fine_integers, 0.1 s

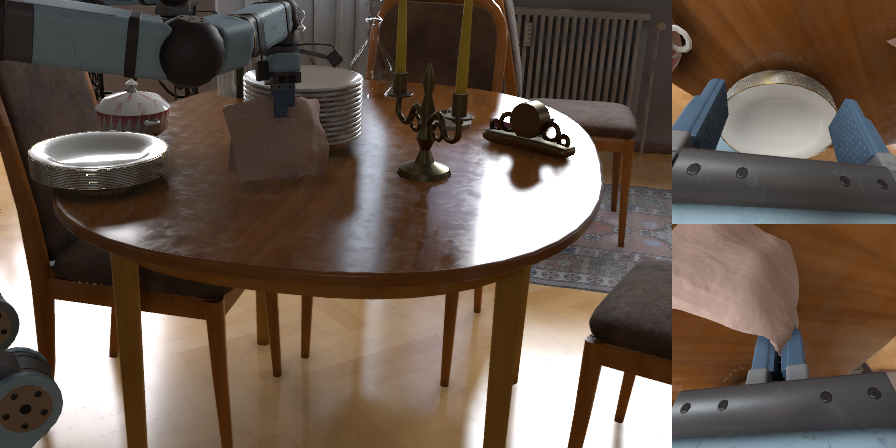R 713 -219 920, -8 -23 -97, -29 -93 24, 2. L 590 -8 958, 0 0 -100, 0 -100 0, 94. Camera -72 -1656 1315, 50 79 -35, 85 -53 2
71255,-21917,91991,28685,-4423,-592,240,58980,-820,95818,31412,4,-3,9400

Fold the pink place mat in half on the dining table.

70933,-22869,91105,29439,-4544,-408,246,58976,-824,95817,31412,4,-4,9400
